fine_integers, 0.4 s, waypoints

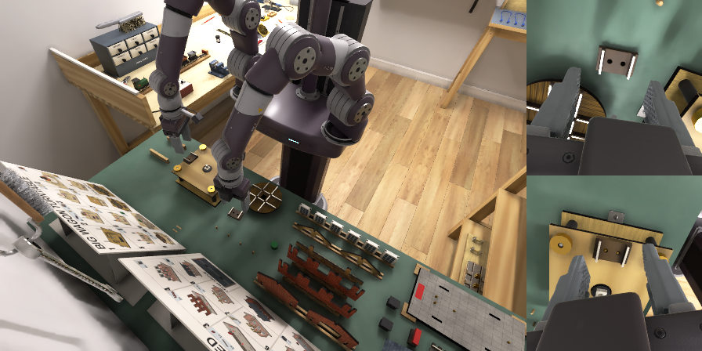R 355 -245 890, 1 1 -100, -92 -40 -1, 54. L 410 22 823, -2 1 -100, 16 -99 -1, 64. Base. Camera 731 349 1508, -52 -36 -77, -58 82 1
35491,-24516,88973,-26177,17086,17,5421,40974,2190,82316,-31253,-2441,251,6421,0,0,0

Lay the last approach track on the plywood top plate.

35775,-27503,89192,-30587,6896,-118,5421,41424,2064,81807,-31301,-2448,124,6421,-20,8,1
